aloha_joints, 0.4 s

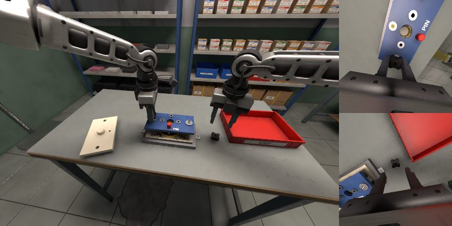R joints 108 45 -105 106 -78 84 -100, 431 -185 102, 0 0 -100, -37 -93 0, 52. L joints 123 17 -128 91 -56 66 146, 462 80 104, 0 0 -100, -100 0 0, 31. Torso joints 367. Base. Head 1 40. Camera 125 2 400, 76 2 -64, 2 -100 0
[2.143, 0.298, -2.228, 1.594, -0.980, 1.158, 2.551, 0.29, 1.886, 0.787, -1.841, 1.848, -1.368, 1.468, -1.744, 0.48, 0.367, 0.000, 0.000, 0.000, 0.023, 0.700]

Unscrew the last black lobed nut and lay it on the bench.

[2.141, 0.299, -2.229, 1.592, -0.982, 1.158, 2.549, 0.48, 1.886, 0.788, -1.841, 1.848, -1.368, 1.468, -1.743, 0.48, 0.367, 0.000, 0.000, 0.000, 0.023, 0.700]
